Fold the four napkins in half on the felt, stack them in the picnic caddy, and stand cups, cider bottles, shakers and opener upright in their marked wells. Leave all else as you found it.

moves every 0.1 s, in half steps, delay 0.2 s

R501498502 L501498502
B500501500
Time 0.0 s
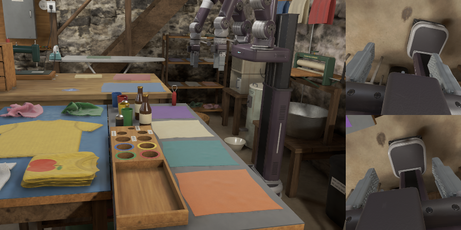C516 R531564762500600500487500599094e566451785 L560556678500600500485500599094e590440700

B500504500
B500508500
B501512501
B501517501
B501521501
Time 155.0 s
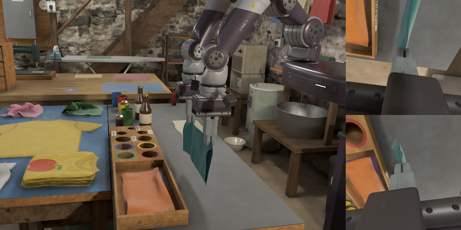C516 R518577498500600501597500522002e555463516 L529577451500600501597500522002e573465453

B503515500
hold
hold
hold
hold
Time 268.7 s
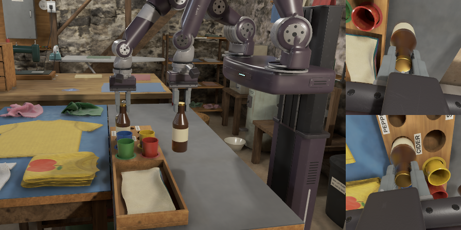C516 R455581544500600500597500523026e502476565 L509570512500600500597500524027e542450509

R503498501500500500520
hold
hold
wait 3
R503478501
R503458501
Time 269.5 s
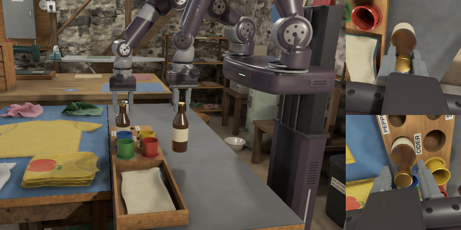C516 R455581544500600500597500523046e502476565 L509570512500600500597500524027e542451509

R503452501
R503458501
R503468501500496500500
R503480501500492500500
R503490501
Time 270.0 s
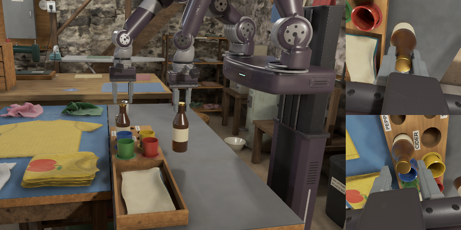C516 R455570544500600500597500524046e504469566 L510570512500600500597500524027e542451509

hold
hold
R503496505500488500500 L502496504500498500500
R502494512500474500503 L502496508500496500500
R504494521500470500500 L500496513
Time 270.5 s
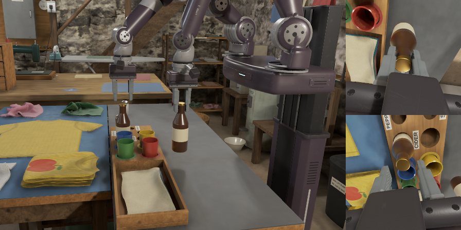C516 R455569544500600500595500530046e505468567 L509570512500600500597500525027e542451509

R507494526500470500500 L498496517
R509494534500470500500 L498496522
R508494541500472500500 L498496526500502500500
R508496545500472500500 L497494529
R510496549500470500504 L496494531501504502500
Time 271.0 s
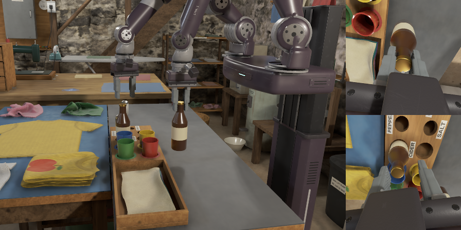C516 R456568552500600500583500556049e505465571 L509570517500600500597500525027e541451512

R511496551500468500500 L494496532
R511496551502468499500 L494496532500502500500
R510498549502466499500 L496496531500502500500
R510498545500464500500 L495496530
R512500545500464500500 L495496530500502500500
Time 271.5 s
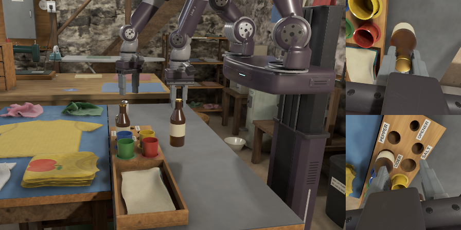C516 R458568566500600500562500578053e506461579 L506570526500600500597500523027e541452517

R512502548501462502500 L494496532500504500500
R515506551502462499500 L491496534
R513508552502464499500 L491496534500502500500
R513508552500464500500 L491496534500504500500
R513510552500464500500 L489496535
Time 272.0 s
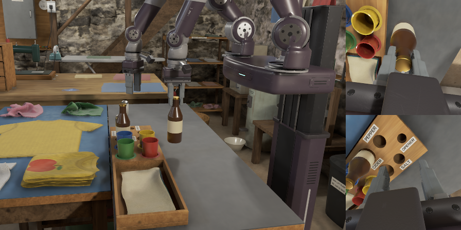C516 R461570580500600500531500595053e506459586 L504570535501600500598499521027e540454523

R517512550502462499500 L490496532
R515512546501462502500 L487494532
R512512541501462502500 L489496526
R512512536502464499500 L488496524
R513510529502464499500 L488496520501498502500
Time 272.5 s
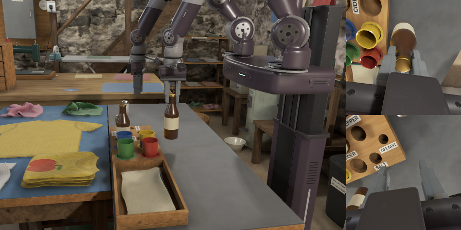C516 R464573593500600499495501600053e505460594 L500570544501600500598499519027e538457528

R510510524501462502500 L488496515501496502500
R509508518501462502500 L488496511500496500500
R509508513500464500500 L489496508
R507508510500466500500 L485496506
R508506507500470500500 L481496503501500502500
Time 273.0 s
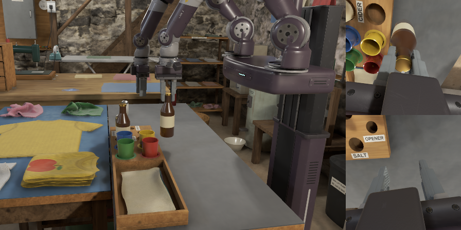C516 R467577600500600500460500592053e505461598 L496570549501600500598499522027e537459530

R507506505502472499500 L479496502
R507506505502472499500 L478496500
R506504503500474500500 L475496500
R506504503501474502500 L475496500
R505504502501476502500 L474496498
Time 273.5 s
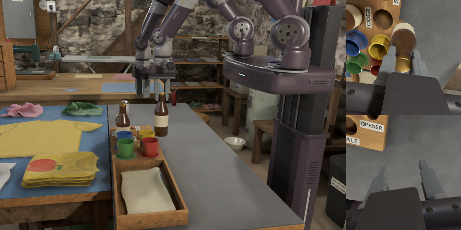C516 R468579602501600500437501577053e504462600 L489570550500600500598500522027e533462530

R504504503500478500500 L473496496
R505504502500478500500 L472496499
R504504500500478500500 L474496498
R504504500500476500500 L473496496
R504502500500478500500 L477498494501498502500
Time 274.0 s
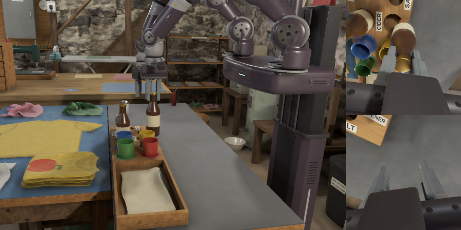C516 R468581603500600500421500561053e504463600 L481570550500600500598500522027e529466530

R502500499 L487496496
hold
hold
hold
hold
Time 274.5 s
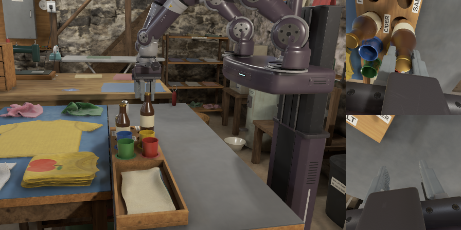C516 R468582603500600500415500553053e503464600 L478570549500600501597500523027e528468529

hold
R503498496
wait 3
L499500498
L494504497
L491506496
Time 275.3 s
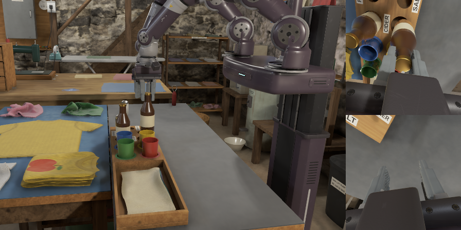C516 R468582603500600500415500553053e503464600 L478570549500600501597500522027e528469529

R502498499500498500500 L493506495
L498502496500500500500
hold
L502496499
hold
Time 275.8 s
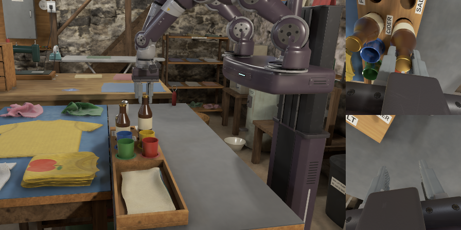C516 R468582603501600500415501553053e503464600 L475573548500600500597500522027e526471529

hold
L504500498
L504502498
L504504498
L502504499
L501504497
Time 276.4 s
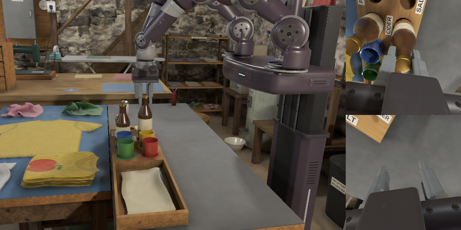C516 R468582603501600500415500553053e503464600 L475574548500600500597500522027e526472529

L501504497
hold
hold
hold
L504502498
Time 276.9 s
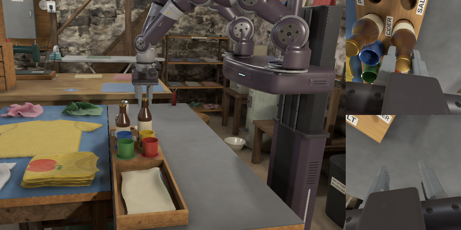C516 R468582603501600500415500553053e503464600 L475576548500600500597500522027e525473529

L504510498
L504512498
L504510498
L504510498
L504510498
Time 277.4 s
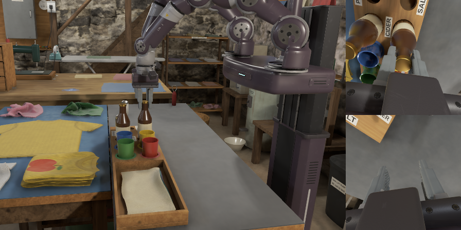C516 R468582603501600500415500553053e503464600 L475579548500600500597500522027e524475530

L502504499
L502498499
hold
hold
L502500499500500500519
hold
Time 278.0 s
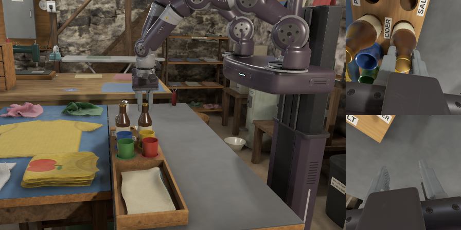C516 R468582603501600500415500553053e503464600 L475581548500600500597500522027e524477530

hold
L504498498
hold
hold
L504466498
L502438499
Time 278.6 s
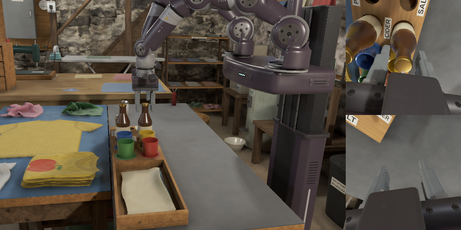C516 R468582603501600500415500553053e503464600 L475581548500600500597500522046e524477530

L504442498500496500500
L505460497500494500500
L504478498
hold
hold
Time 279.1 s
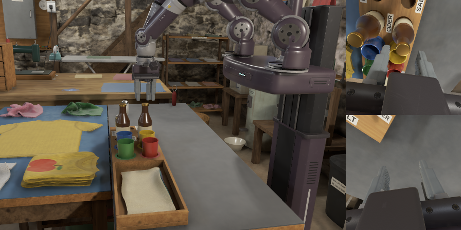C516 R468582603501600500415500553053e503464600 L476569548500600500597500525046e527469529

hold
R498498496498498501500 L516496492500492500503
R493498495499494503500 L529492482500482500506
R490500494499492503500 L535492480500478500500
R487502493496492502500 L535492480500478500500
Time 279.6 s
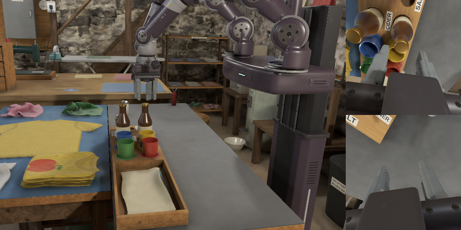C516 R467582602500600499414500551053e503465600 L478569547500600500595500531052e529466528

R483504493496490502500 L535494477500476500500
R477506491495488503500 L533496473500474500500
R474508489495486503500 L534498471499470498500
R469510489495484503500 L536498470499468498503
R466514486493484504500 L537498467500466500500
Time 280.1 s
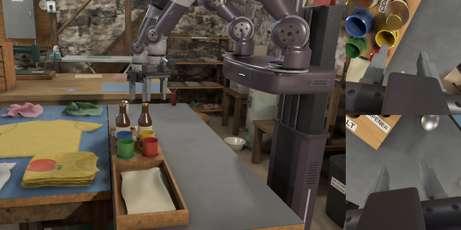C516 R461584600499600495409501541053e501468600 L487568540500600500584500554052e533460524

R465516485493484504500 L534498466500466500500
R466518486496484505500 L534498466500466500500
R468520490495484503500 L535498468500468500500
R469518489493484504500 L533498469499470498500
R472518490493486504500 L531498473499472498500
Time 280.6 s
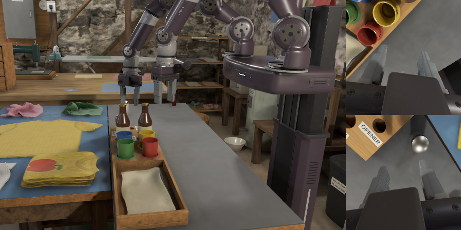C516 R451589597498599489404501526053e496478600 L496568531499600500563500578055e537455520

R476518492495488503500 L527498474500474500500
R478518493496488502500 L525498478500476500500
R481516494496490502500 L525500478499478498500
R486514494496492502500 L521500480500482500500
R491508496 L512498489500490500500
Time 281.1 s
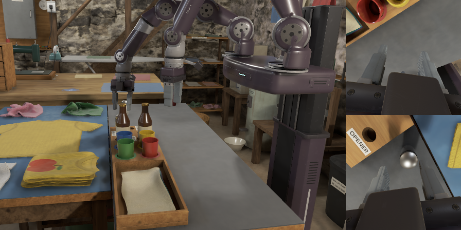C516 R444595595498599484401501514053e493487601 L503568525500600500542500591055e540452516

R499502498498498501500
hold
hold
R501510497 L504498498
R501524497
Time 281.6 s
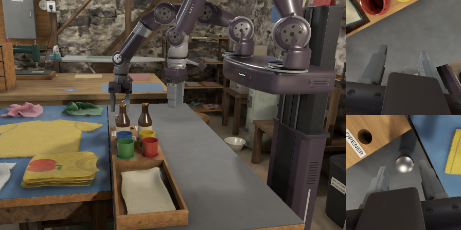C516 R443596595498598482401500512053e492490601 L505568524500600500538500593055e541451516

R502536499
R502540499
R504536498
R502528499501500502500
R502516499
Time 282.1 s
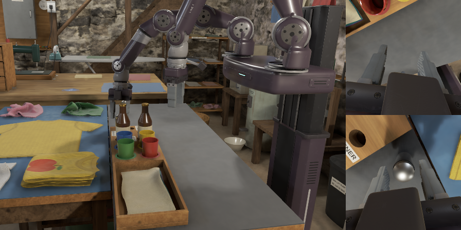C516 R442606595499598482401501512053e491499601 L505568524500600500538500593055e541451516

hold
hold
hold
R502496499500500500496
hold
R504498498500500500496
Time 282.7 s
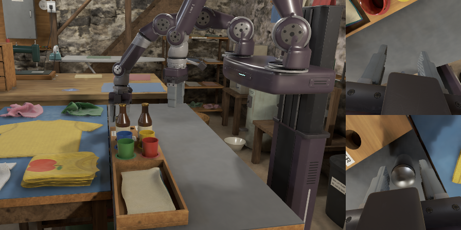C516 R442608595498598483401500512052e491501601 L505568524500600500538500593055e541451516

hold
R502498499500500500496
hold
R502496499500500500496
hold
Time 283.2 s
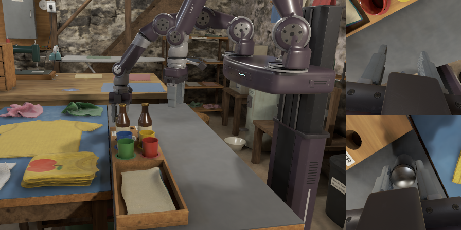C516 R442608595498598482401500512041e491501601 L505568524500600500538500593055e541451516

R502498499501500502496
hold
R504498498500500500496
hold
R502498499500500500505
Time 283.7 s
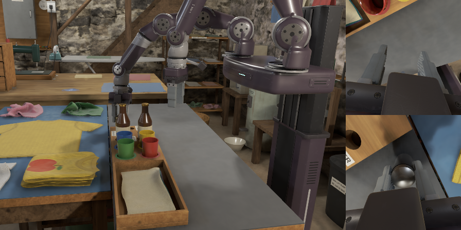C516 R442608594498598483401500512037e491501601 L505568524500600500538500593055e541451516

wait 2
R502482499 L504498495500492500500
R502466499 L506498495500484500500
R504458498 L508498494500482500500
R504456498 L508500494500480500500
R503454494 L510500493500476500500
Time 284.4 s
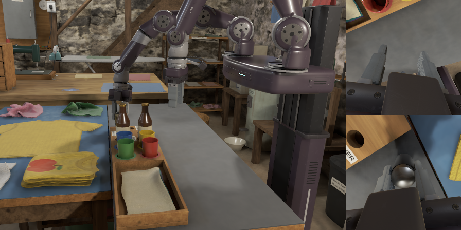C516 R442603595498598483401500512037e491495601 L505568523500600500529500596055e541451515

R505456488 L509498491500474500500
R509468477500502500500 L507498492500472500500
R511482465 L508500494498472501500
R516490449 L508500494499470503500
R521492437 L506498495501470502500
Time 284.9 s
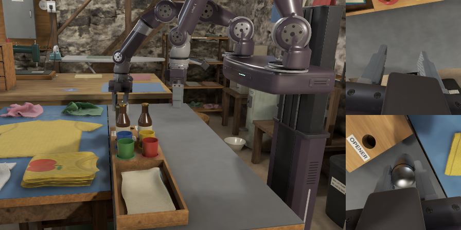C516 R444594590497598483401500513037e493487598 L507568521500600500504500600055e542450514

R521494433500498500500 L508498494500470500500
R520496435 L508498494500470500500
R517498442 L506498495500470500500
R514502450 L506498495500468500500
R512502458 L508498494500470500500
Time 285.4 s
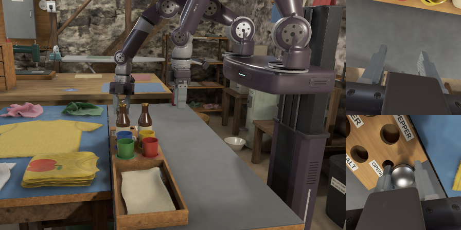C516 R449593573498599483401500512037e494483587 L508568520500600500475500597055e543450514

R510502463 L509498495500472500500
R508504469 L511498494500474500500
R508506476 L510498493500476500500
R508508480 L510498493500480500500
R507510483 L510500493500482500500
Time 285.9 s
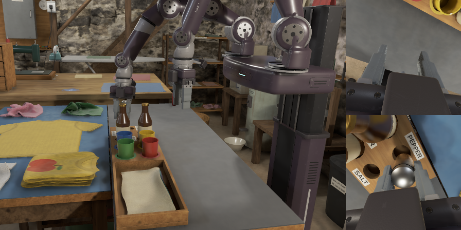C516 R451595563498599483401500512037e495485581 L510568518500600500450500587055e543449513

L509500495500488500500
hold
R502498499
R502498499
L502498499
R503500501
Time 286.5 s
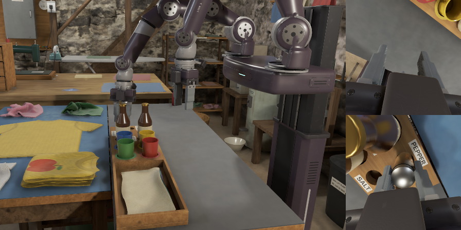C516 R451597561498598483401500512037e495486580 L511568518500600500442500582055e544449512

R503506501
R503508501
R501508502
R501506502
R502506499
hold
